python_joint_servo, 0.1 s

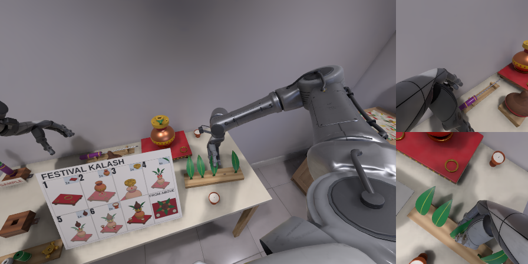R joints 72 70 -99 112 92 -58 68, 492 -302 789, -70 23 -68, 66 -14 -73, 0, tips 17 41 135, 25 58 135, 6 57 135, -11 54 132. L joints 77 53 -78 59 119 -50 -4, 803 293 923, -22 -32 -92, -92 38 8, 99, tips 9 7 134, 25 -109 135, 6 -109 135, -12 -110 131. Torso joints 694. Base. Head -26 42. Camera 132 -37 1399, 66 -33 -67, -44 -90 0
right.servo_j([1.258, 1.217, -1.726, 1.951, 1.604, -1.019, 1.186])
right.gripper.move(0.000)
right.move_thumb(0.017, 0.041, 0.135)
right.move_index(0.025, 0.058, 0.135)
right.move_middle(0.006, 0.057, 0.135)
right.move_ring(-0.011, 0.054, 0.132)
left.servo_j([1.336, 0.923, -1.356, 1.029, 2.076, -0.874, -0.065])
left.gripper.move(0.099)
left.move_thumb(0.009, 0.007, 0.134)
left.move_index(0.025, -0.109, 0.135)
left.move_middle(0.006, -0.109, 0.135)
left.move_ring(-0.012, -0.110, 0.131)
torso.move(0.694)
base.move(0.000, 0.000, 0.000)
head.move(-0.455, 0.733)

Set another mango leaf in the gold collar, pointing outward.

right.move_thumb(0.018, 0.056, 0.130)
right.move_index(0.024, 0.052, 0.133)
right.move_middle(0.006, 0.053, 0.133)
left.servo_j([1.337, 0.922, -1.356, 1.028, 2.077, -0.875, -0.065])
head.move(-0.453, 0.733)
